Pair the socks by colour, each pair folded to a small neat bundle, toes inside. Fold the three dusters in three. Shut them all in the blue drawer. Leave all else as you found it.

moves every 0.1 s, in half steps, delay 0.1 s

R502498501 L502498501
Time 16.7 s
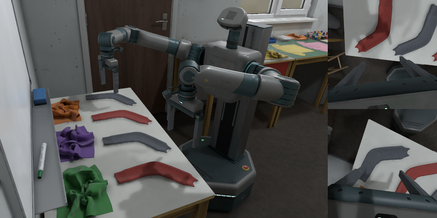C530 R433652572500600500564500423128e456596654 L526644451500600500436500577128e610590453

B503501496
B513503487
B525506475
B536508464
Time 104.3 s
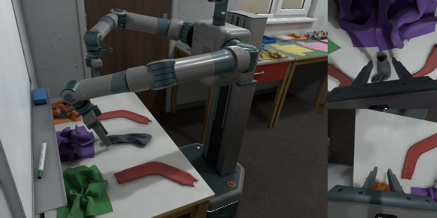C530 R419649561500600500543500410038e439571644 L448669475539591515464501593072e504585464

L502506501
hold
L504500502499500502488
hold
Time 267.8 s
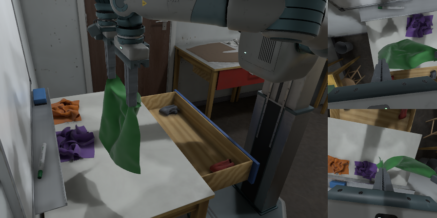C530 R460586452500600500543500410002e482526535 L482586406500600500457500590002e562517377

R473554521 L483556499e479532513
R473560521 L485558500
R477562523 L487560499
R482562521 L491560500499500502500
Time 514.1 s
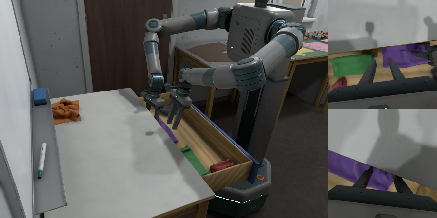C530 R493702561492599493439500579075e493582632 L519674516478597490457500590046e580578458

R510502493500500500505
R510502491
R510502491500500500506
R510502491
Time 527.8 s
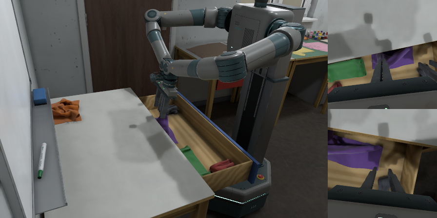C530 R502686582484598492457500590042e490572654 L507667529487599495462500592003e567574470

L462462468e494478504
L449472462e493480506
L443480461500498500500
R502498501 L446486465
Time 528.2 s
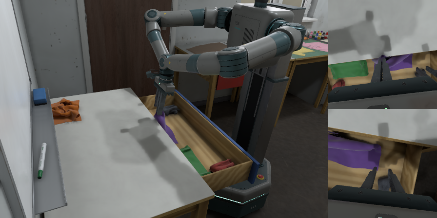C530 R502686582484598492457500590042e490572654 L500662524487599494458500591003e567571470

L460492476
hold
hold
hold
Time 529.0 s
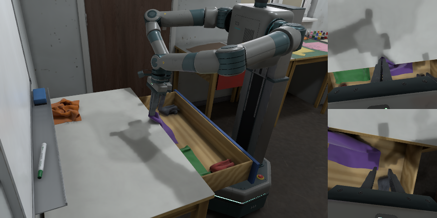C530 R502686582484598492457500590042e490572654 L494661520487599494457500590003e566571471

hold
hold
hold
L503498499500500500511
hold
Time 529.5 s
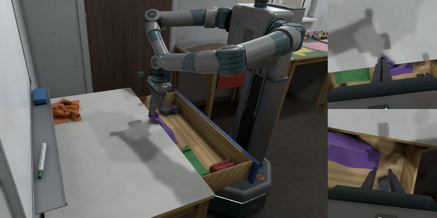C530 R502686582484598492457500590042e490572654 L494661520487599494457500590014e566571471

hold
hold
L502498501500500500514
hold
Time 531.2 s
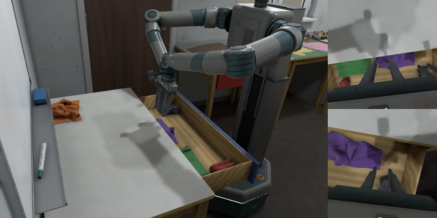C530 R503687579490599495457500590042e490572649 L509658519489599496460500592042e573568463

R512510479504502491500 L561538512504506491500e514524489
R514514478505502489500 L556556512503506488500
R514516478505502489500 L552574512503506488500
R516518479504502491500 L549584513503504488500
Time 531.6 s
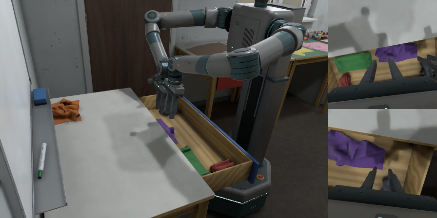C530 R505689576495600498458500591042e490573645 L518664521494600498463500593042e575573461

R513518480503502493500 L541590512504504491500
R512520483502502495500 L531594509
R508520488 L522598505502502496500e500562515
R506524492e503516479 L516602503e501564518
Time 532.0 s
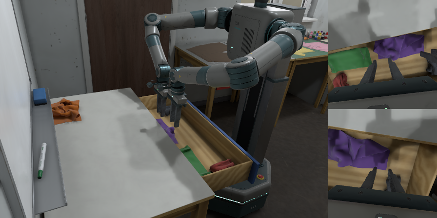C530 R507693573499600500459500591042e491576641 L524679523499600500465500594042e576583462

R504522495 L510596502e497558521
R503520497 L507584503
R503512499 L504556502
hold
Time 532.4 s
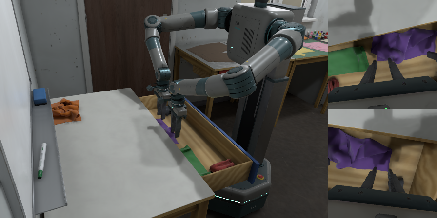C530 R507696572500600500459500591042e491578639 L525694523501600500465500594042e575591465

hold
hold
hold
R502506501 L512494508
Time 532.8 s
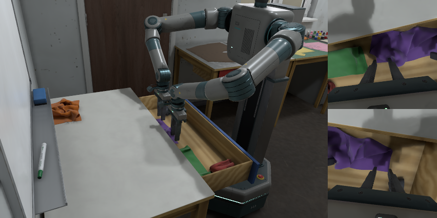C530 R507697572500600500459500591042e491578639 L526697523500600500465500594042e575592466

R502512501 L521488516500498500500
R502518501 L530484526
R502522501 L532484532500496500500
R502522501 L533490539500496500500
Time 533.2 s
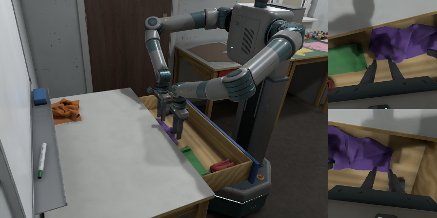C530 R507699572500600500459500591042e492580638 L529695526500600500464500593042e576592465

R502520501 L530500542500494500500
R500514500 L523508541500494500500
R502510501 L518516539500494500500
L510522526500494500500e489518519
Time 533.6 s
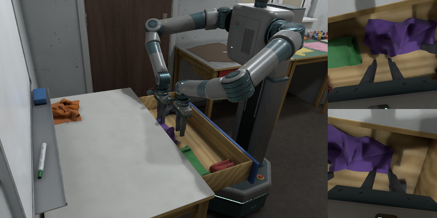C530 R507702572500600500459500591042e492583638 L533696533500600500461500592042e575594467

R502502501 L502528516500494500500
L496530505500494500500
L492528499500494500500
L487518494
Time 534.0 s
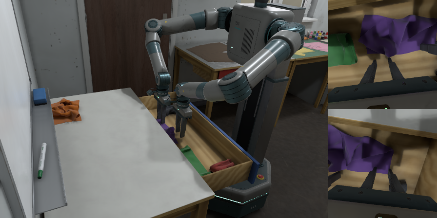C530 R507702572500600500459500591042e492583638 L533700534500600500458500591042e574597470

L482508492
L474502489
L468500484
L462498481
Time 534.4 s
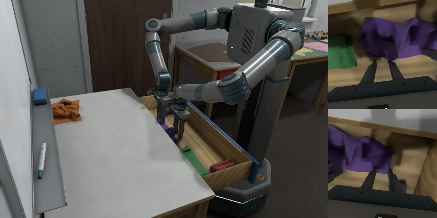C530 R507702572500600500459500591042e492583638 L529702533500600500457501590042e573598471

L459498479
L459498479
L462498481
L469498482e492494508
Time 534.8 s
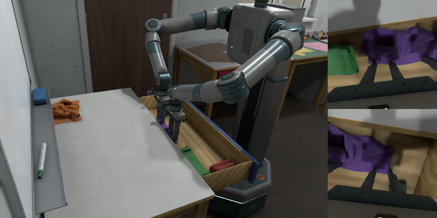C530 R507702572500600500459500591042e492583638 L522702529500600500457500590042e572597472

L478498486e493494506
L486498492e497496503
Le496500505
hold
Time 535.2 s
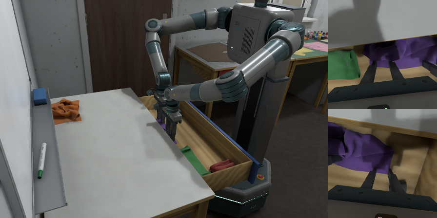C530 R507702572500600500459500591042e492583638 L519702527500600500457500590042e571596472

hold
hold
L511494500502502501500
L521490498502504501500
L528486495500508500500
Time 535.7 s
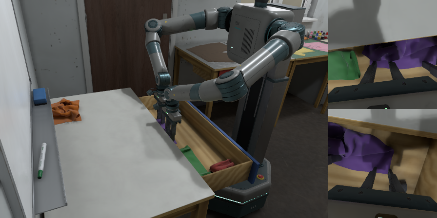C530 R507702572500600500459500591042e492583638 L520701528500600500458500591042e572596471

L530486491500510500500
L527490488500510500500
L523494484500508500500
L517496481500506500500
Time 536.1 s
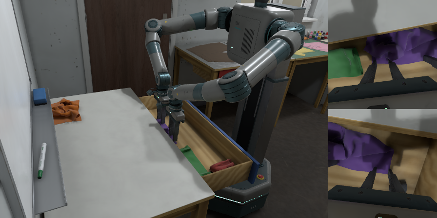C530 R507702572500600500459500591042e492583638 L524700526500600500462500593042e574595468

L513498482500506500500
L509498489
hold
hold
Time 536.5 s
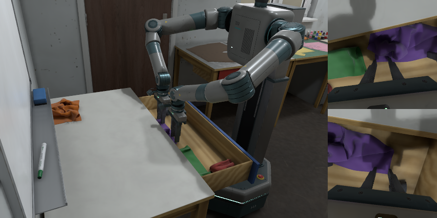C530 R507702572500600500459500591042e492583638 L526700524500600500465500594042e576594466

hold
R502502501500502500500 L498504499
R502502501500506500500 L496512500500502500500
R502502501500508500500 L493516501
R502502501500510500500 L493516501500504500500
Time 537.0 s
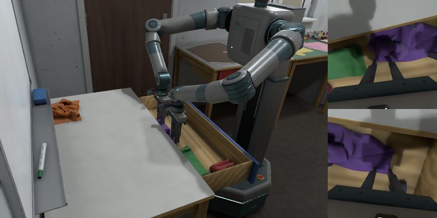C530 R507702572500600500460500592042e492583638 L525701523500600500466500594042e576595467

L496512500
hold
hold
hold
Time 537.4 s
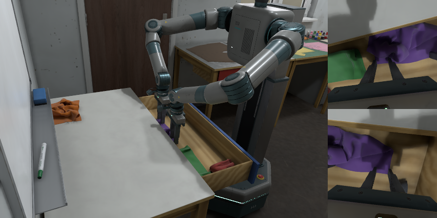C530 R507702572500600500463500593042e492583638 L525702523500600500467500594042e575596467

R502502501500500500492 L501502503500500500492
R503502499500500500490 L500502504500500500490
R503502497500500500495 L499502506500500500495
R504502495500502500490 L501502507500500500490
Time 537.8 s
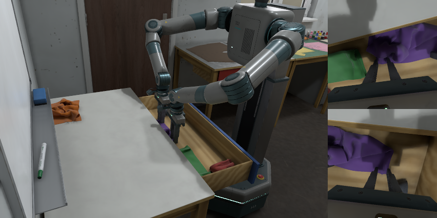C530 R507702572500600500463500593029e492583638 L524702524500600500467500594029e575596468

R505502494 L500502509
R506502492500502500495 L500502509500500500495
R506502492 L500502511
R507502490500502500493 L500502511500498500493
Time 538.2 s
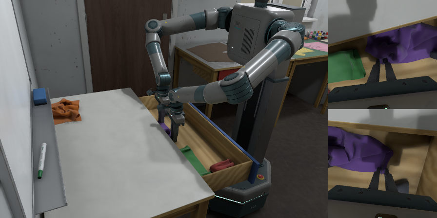C530 R508702571500600500464500593017e492584637 L524702525500600500467500594017e575596468

R507502490 L499502513e488500512
R507502490500502500497 L500502511500500500497
R506502492 L500502511
R505502494500500500495 L500502509500500500495
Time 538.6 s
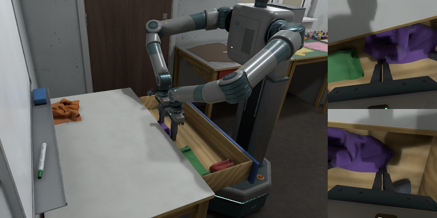C530 R508702569500600500465500594005e492584635 L523702526500600500467500594005e573596470

R504502495 L499502508
R504502495 L499502506
hold
hold
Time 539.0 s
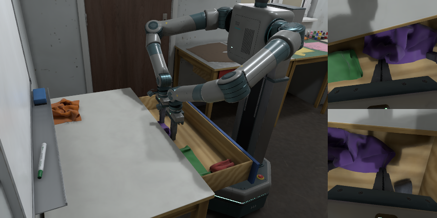C530 R509702568500600500465500594002e493584635 L523702527500600500467500594002e573596470

hold
R506484501 L505484502
R508464501498500499500e495476506 L509464504502498501500
R511438500496500498500e491456516 L514438504504496502500
R513418501495498498500e489442519 L518418504505496502500
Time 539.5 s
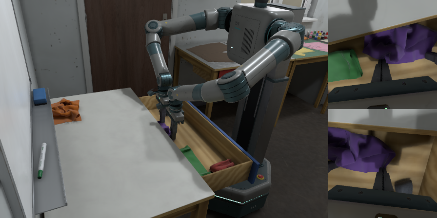C530 R509700568500600499465501594002e492581636 L524700528500600500466500594002e573594469

R514408502 L520408504
R514406502496496498500 L520404504504496500500
R514410502 L520410504503496499500
R513414501499498497500 L518414504503494499500
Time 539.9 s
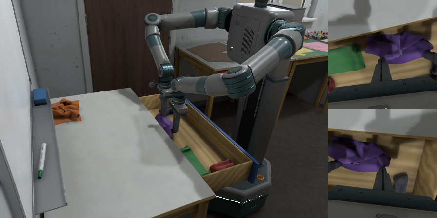C530 R511686568501600497464503593002e490571640 L526686528498600503464497593002e576586463

R514418502502496496500 L520418504502496496500e503448484
R514420502502496495500 L520420504502496496500
R512420503502496495500 L520420504502496495500
R512422503502496495500e500448509 L520422504502496495500
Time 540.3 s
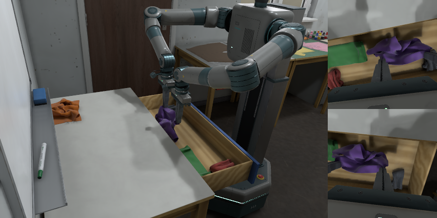C530 R513673568503600497462504592002e490563642 L529673529500600504462496592002e576578461

R511422500502496495500e500446504 L518420504503496493500
R511422500502494495500 L516422503503496493500
R509420500502496495500 L513418501503496493500
R507420499502496495500 L511420500
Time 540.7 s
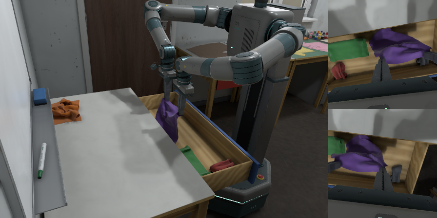C530 R514660568505600498460504592002e490555643 L531660529503600505460496591002e577570459

R503414499502498495500 L505416498502498495500
R502410496502498495500 L501410498502498495500
R498402495502498495500 L498404495
R494398493502498495500 L494398493502498495500
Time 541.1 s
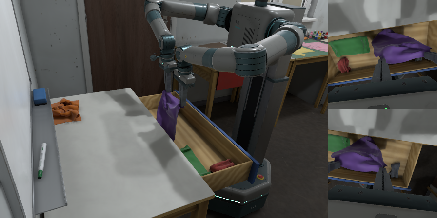C530 R515647568508600500459504591002e491547645 L532647529506600507458496591002e578562457

R491392491502498495500e512442503 L492394492
R489392491502498495500 L491392491502498495500e504438502
R487394490502498495500 L489394491
R487398490 L489398491502498495500
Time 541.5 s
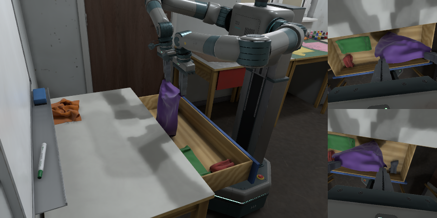C530 R513630566511599501458504591002e493538646 L531630528508599508458496590002e579553457

R486406492503498497500 L488406492
R488418492503498497500 L490416493502500496500
R490432493 L492432494
R492448494501500498500 L494446495501500498500
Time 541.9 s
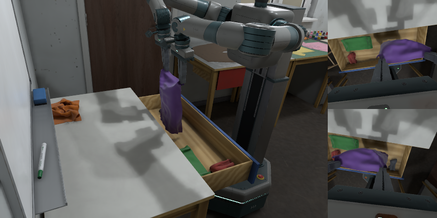C530 R510616565513599502458503591002e494531646 L529616526510599509457496590002e580546458

R497466497 L496466498
hold
hold
hold
